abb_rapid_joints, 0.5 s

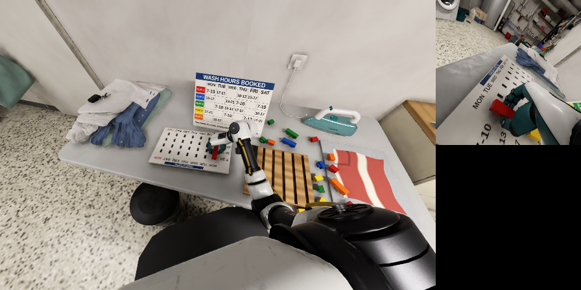R joints 16 7 102 47 -91 -52, 475 -140 793, 4 13 -99, 44 89 14, 19, tips 15 29 124, 24 63 125, 6 63 125, -10 42 56, -22 42 51. Torso joints 328. Base. Head -17 52. Camera 86 -26 1419, 55 -18 -81, -30 -95 1
MoveAbsJ [16.5,6.7,101.5,46.5,-91.2,-52.5], vmax, fine, tool0;
g_MoveTo 19.0;
Set_thumb [14.8,29.4,124.2];
Set_index [23.8,63.4,125.3];
Set_middle [6.0,63.4,125.4];
Set_ring [-10.1,42.3,56.2];
Set_little [-22.0,42.0,51.0];
Set_torso [328.5];
Set_base [0.0,0.0,0.0];
Set_head [-17.3,51.7];

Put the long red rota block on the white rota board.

MoveAbsJ [18.2,0.9,100.4,34.2,-95.7,-54.6], vmax, fine, tool0;
g_MoveTo 4.4;
Set_thumb [16.4,46.0,119.3];
Set_index [22.5,55.1,122.7];
Set_middle [5.6,56.2,122.8];
Set_ring [-10.2,42.4,55.9];
Set_little [-21.5,41.6,51.0];
Set_head [-17.2,51.5];
